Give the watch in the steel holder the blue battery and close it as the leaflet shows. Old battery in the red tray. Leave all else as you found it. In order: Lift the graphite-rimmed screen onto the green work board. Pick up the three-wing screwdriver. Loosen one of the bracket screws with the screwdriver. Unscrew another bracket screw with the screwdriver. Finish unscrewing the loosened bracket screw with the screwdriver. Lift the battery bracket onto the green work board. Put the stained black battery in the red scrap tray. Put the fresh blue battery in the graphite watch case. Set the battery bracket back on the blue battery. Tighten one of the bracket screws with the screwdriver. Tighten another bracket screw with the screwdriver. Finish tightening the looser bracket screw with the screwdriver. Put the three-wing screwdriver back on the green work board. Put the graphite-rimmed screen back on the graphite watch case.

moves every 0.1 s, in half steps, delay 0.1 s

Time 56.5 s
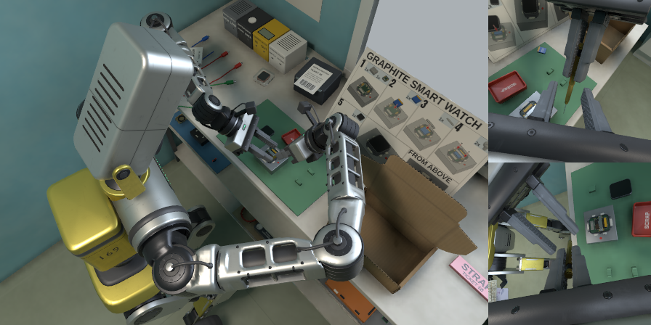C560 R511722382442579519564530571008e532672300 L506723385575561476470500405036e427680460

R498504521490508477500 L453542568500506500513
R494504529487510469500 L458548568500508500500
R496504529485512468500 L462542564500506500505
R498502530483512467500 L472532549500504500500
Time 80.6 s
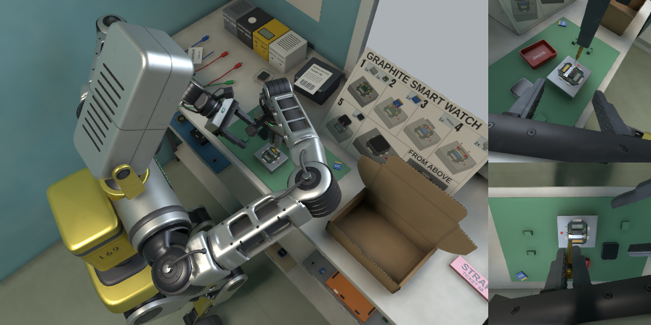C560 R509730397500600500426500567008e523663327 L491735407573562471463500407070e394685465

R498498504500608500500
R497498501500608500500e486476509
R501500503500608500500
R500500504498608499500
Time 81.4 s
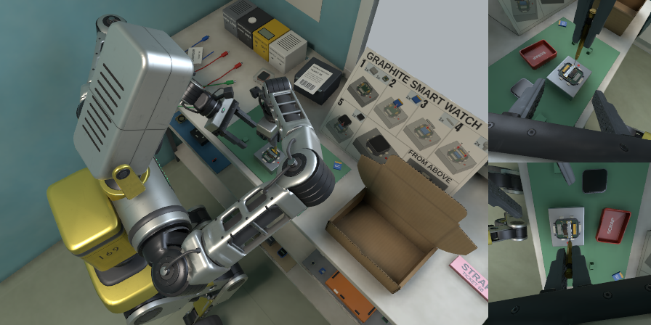C560 R509730398500600500570500571008e518654329 L491735407573562471463501407070e394685465

R465500541500524500500
R473500531
hold
hold
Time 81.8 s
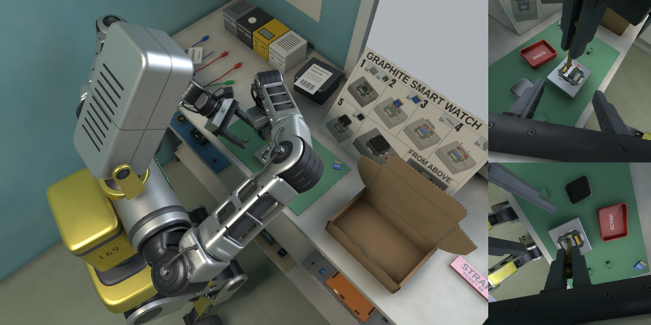C560 R504730404500600500588500548008e514654336 L491735407573562471463500407070e394685465

R500500500
hold
hold
hold
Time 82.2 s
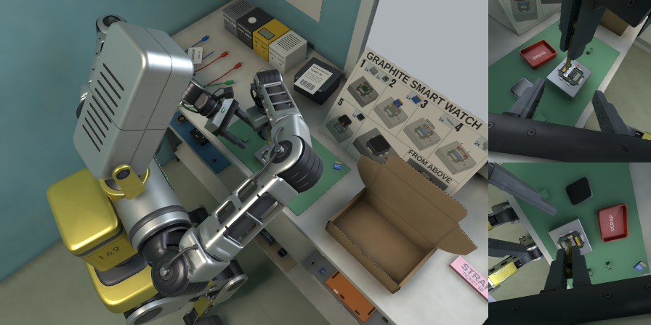C560 R504730404500600500587500549008e514654336 L491735407573562471463501407070e394685465

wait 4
R500502500
R500506500
R500508500
hold
hold
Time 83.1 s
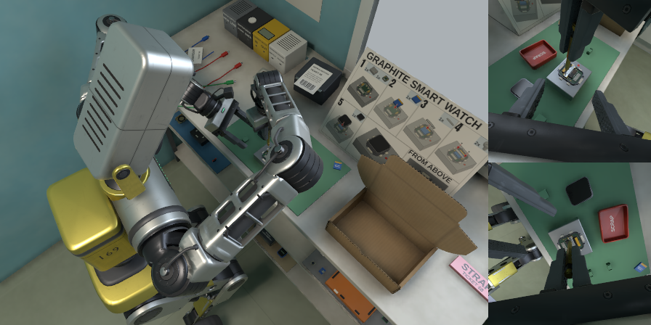C560 R504731404500600500587500549008e514654336 L491735407573562471463501407070e394685465

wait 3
R499504497500456500500
R499504497500410500500
R499504497500392500500
R499504497500390500500
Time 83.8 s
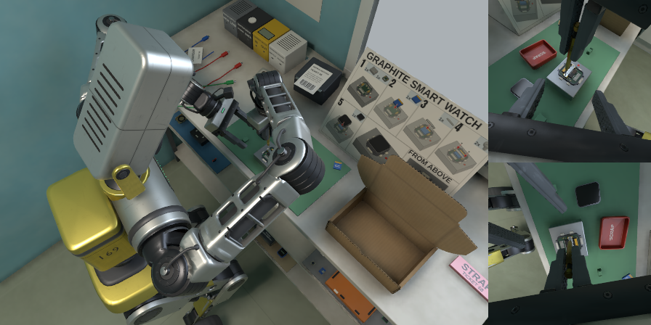C560 R504731404500600500568500573008e515656335 L491735407573562471463501407070e394685465

R500504496500390500500
R500504496500390500500
R502504496500390500500
R502504496500390500500
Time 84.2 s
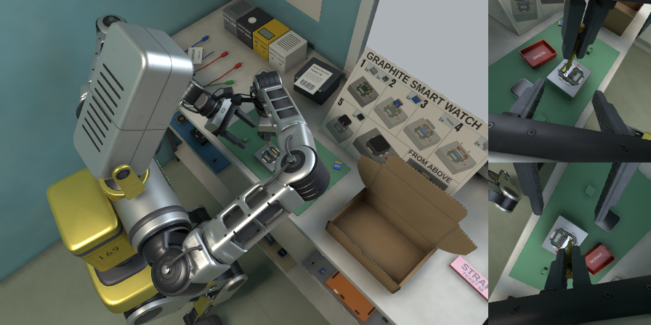C560 R504731403500600500495500600008e518660334 L491735407573562471463501407070e394685465

R504504497500390500500
R504504497500390500500e505512498
R504504497500390500500
R504504497500390500500
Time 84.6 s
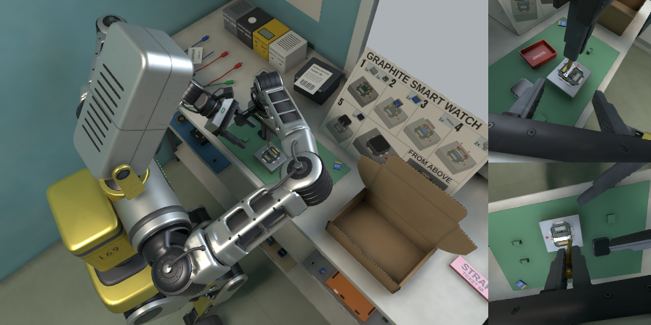C560 R504731403500600500424500566008e520664333 L491735407573562471463501407070e394685465

R504504500500390500500
R504504500500390500500
R504504500500390500500
R504504502500390500500
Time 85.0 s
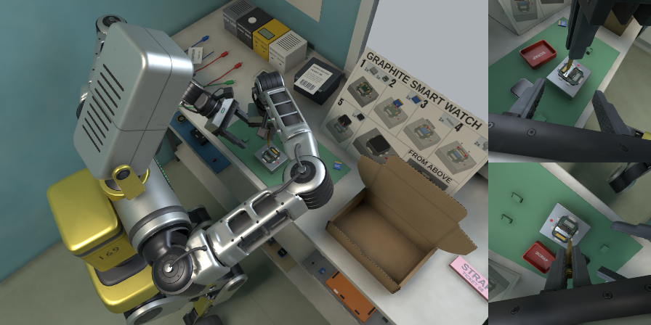C560 R504731402500600500400500491008e521667333 L491735407573562471463501407070e394685465

R504504502500390500500
R504504502500390500500
R503504504500392500500
R503504504500392500500
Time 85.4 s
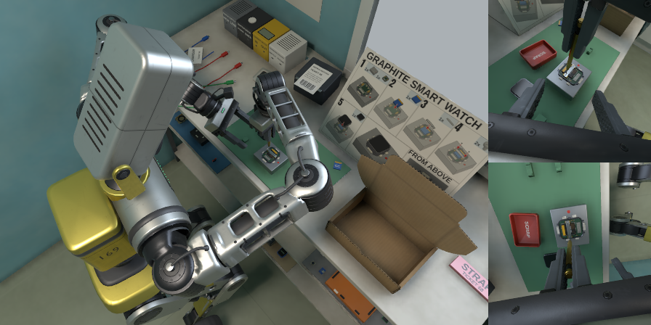C560 R505731403500600500437500422008e522671333 L491735407573562471463501407070e394685465

R503504504500390500500e500504500
R501504503502390501500
R501504503502390501500
R498504504500390500500
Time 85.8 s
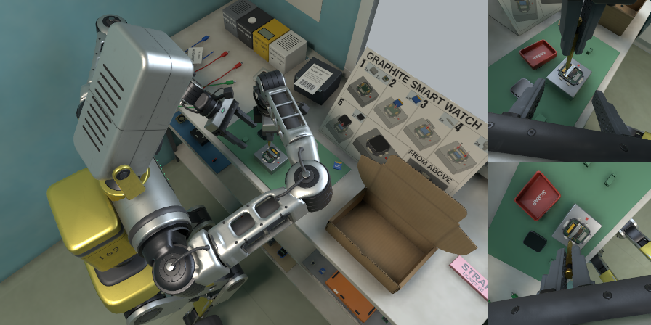C560 R505731403500600500512500401008e522672333 L491735407573562471463501407070e394685465

R498504504500390500500
R498504504500390500500
R497504501500390500500
R497502501500398500500
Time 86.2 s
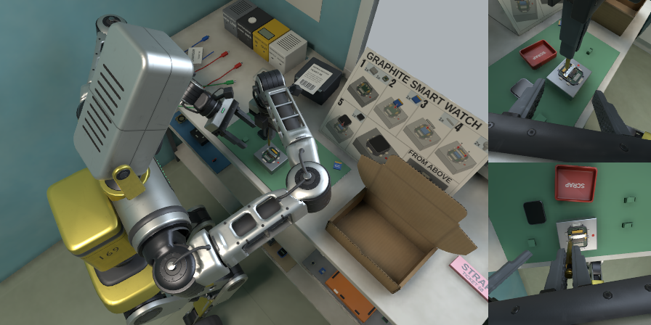C560 R505731404500600500580500440008e522675334 L491735407573562471463501407070e394685465

R498498499500434500500
R500494500500482500500
R502494501500540500500
R503496499500584500500
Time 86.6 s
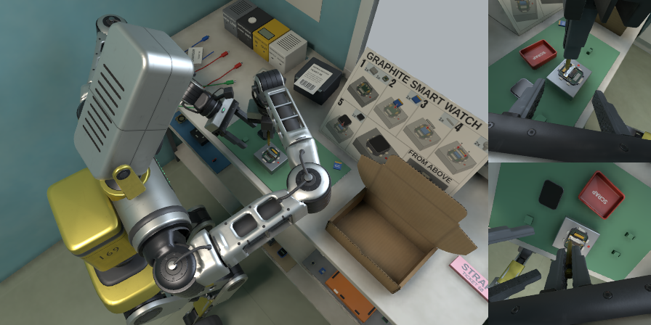C560 R505731404500600500598500483008e522676334 L491735407573562471463500407070e394685465

R504500497500604500500
R504500497500608500500e499484497
R501500498500608500500
R501500498500608500500
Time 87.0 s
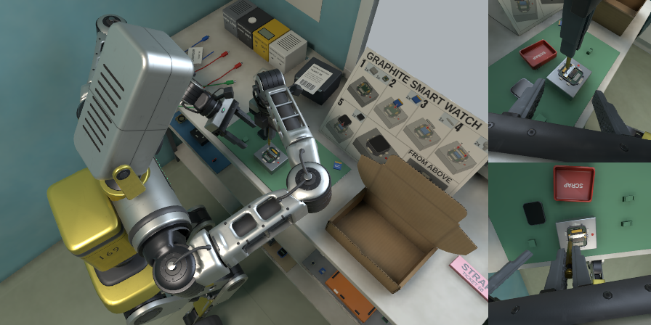C560 R505730404500600500564500424008e522674334 L491735407573562471463501407070e394685465

R501500498500608500500
R502500496500608500500
R499500497500608500500
R499500497500608500500
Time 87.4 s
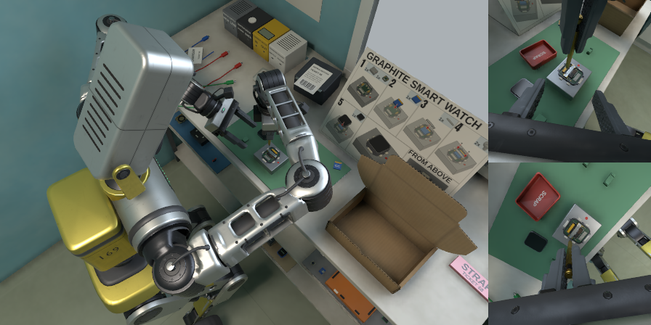C560 R505730403500600500490500400008e522672333 L491735407573562471463500407070e394685465

R499498497500608500500
R499498497500608500500
R497500496500608500500e496480498
R496500498500608500500
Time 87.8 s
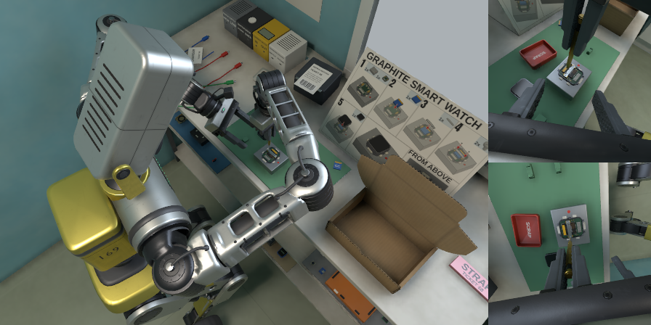C560 R505730403500600500422500437008e522670333 L491735407573562471463501407070e394685465

R496500500501608498500
R496500498500608500500
R497500501500608500500
R497500501500608500500
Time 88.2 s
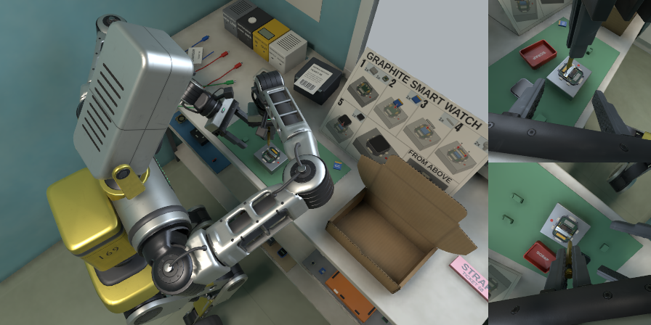C560 R504730402500600500401500512008e521666333 L491735407573562471463501407070e394685465

R496500500500608500500
R497498501500608500500
R498500504500608500500e486478509
R498500504500608500500
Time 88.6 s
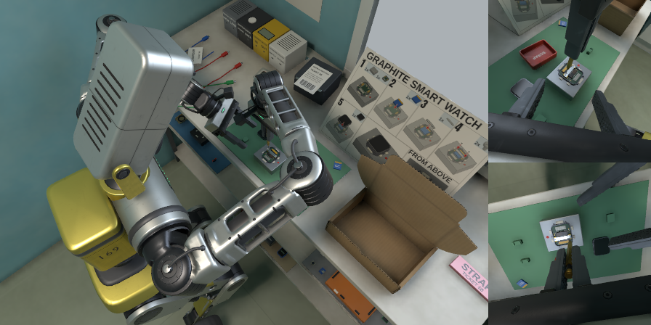C560 R504730402500600500440500580008e520663333 L491735407573562471463501407070e394685465

R498500504500608500500
R501500503500608500500
R501500503500608500500
R501500503500608500500
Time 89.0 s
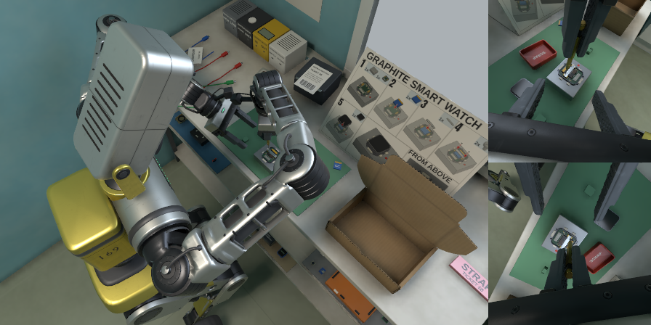C560 R504730403500600500515500599008e517658334 L491735407573562471463501407070e394685465

R503500504499608502500
R503498504500602500500
R502498501500564500500
R500500500500524500500
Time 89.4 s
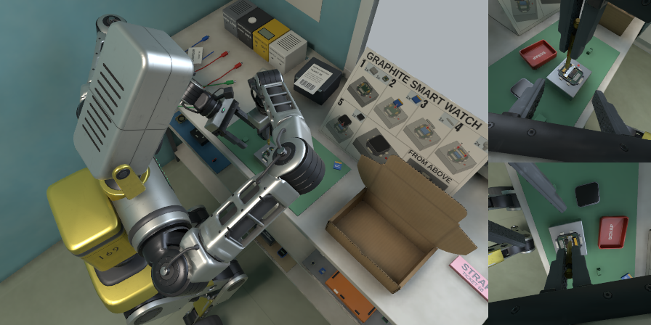C560 R504730404500600500580500560008e514654335 L491735407573562471463501407070e394685465

hold
hold
hold
R498500499
R497502496
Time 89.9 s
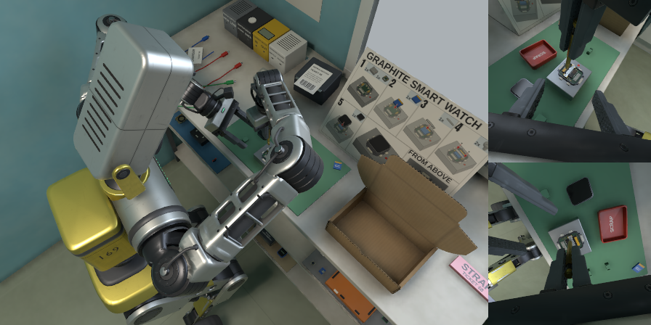C560 R504730404500600500586500551008e514654336 L491735407573562471463501407070e394685465

R499506497
R500508500
hold
hold
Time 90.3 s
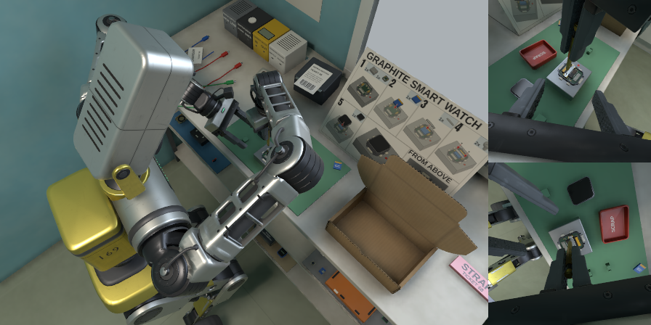C560 R504731404500600500586500551008e514654335 L491735407573562471463501407070e394685465

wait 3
R500498500
R500494500
hold
hold
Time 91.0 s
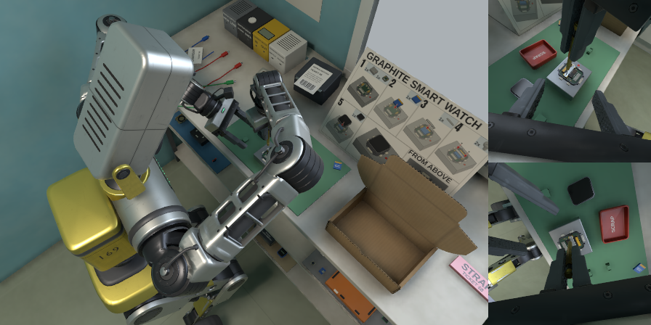C560 R504731404500600500586500551008e514654335 L491735407573562471463500407070e394685465

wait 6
R500502500
R499504502
R500508500
hold
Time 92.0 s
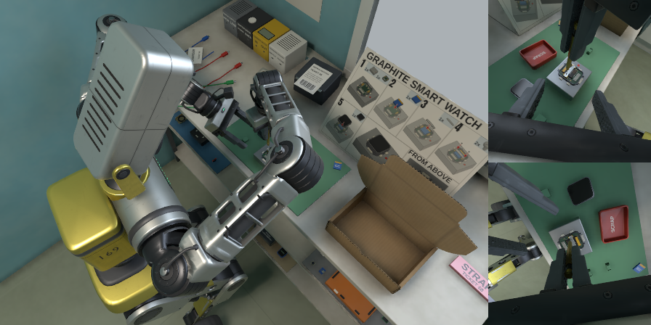C560 R504731404500600500586500551008e514654336 L491735407573562471463501407070e394685465

hold
hold
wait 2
R498504499498456499500
R498504499498410499500
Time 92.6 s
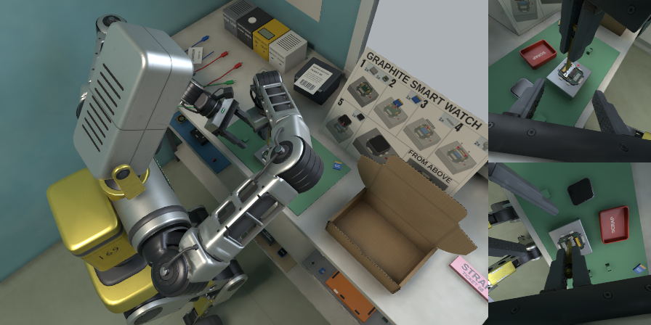C560 R504731404500600500586500551008e514654336 L491735407573562471463501407070e394685465

R497504496500392500500
R498504495500390500500
R500504496500390500500
R502504496499390502500e510514494
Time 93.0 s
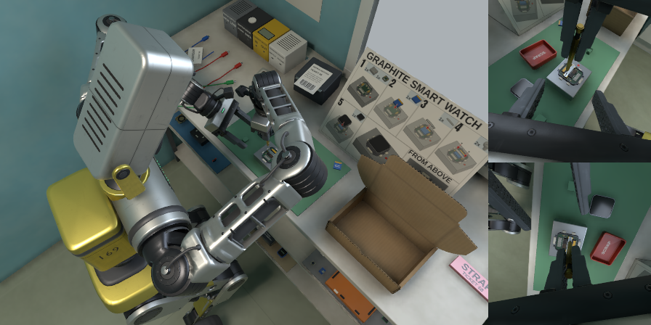C560 R503731403500600500532500595008e516658335 L491735407573562471463501407070e394685465

R502504496499390502500
R502504496500390500500
R502504496500390500500
R504504497502390501500
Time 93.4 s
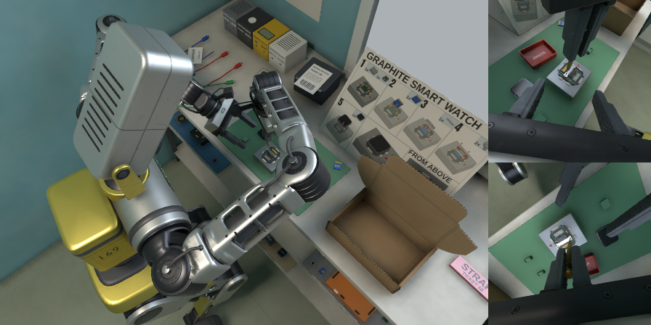C560 R503731403500600500454500589008e519661334 L491735407573562471463501407070e394685465

R504504497502390501500
R503504499500390500500
R503504499500390500500
R504504500499390502500
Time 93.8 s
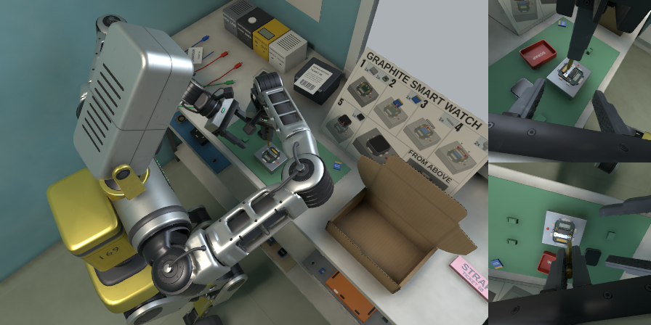C560 R504731402501600500404501529008e521665333 L491735407573562471463501407070e394685465

R506502501499390502500
R504502502500390500500
R504502502500390500500
R503502504500390500500
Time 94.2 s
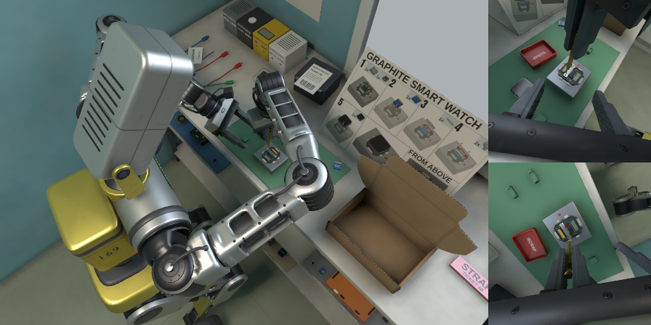C560 R505731402500600500413500451008e522669333 L491735407573562471463501407070e394685465

R503502504500390500500
R503502504502392501500e501508503
R501502503502392501500
R500502504500392500500
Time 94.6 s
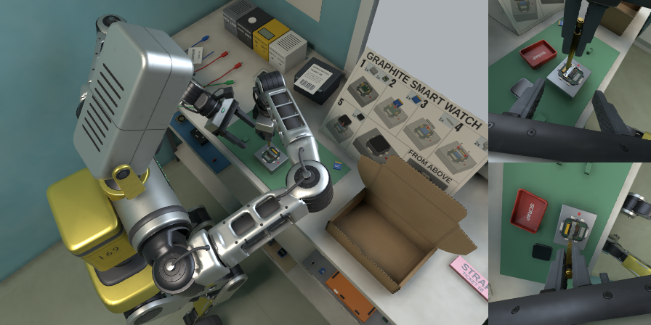C560 R505731403500600500475500403008e522672333 L491735407573562471463501407070e394685465

R500502504500390500500
R498502504500390500500
R498502504500392500500
R496502503500392500500
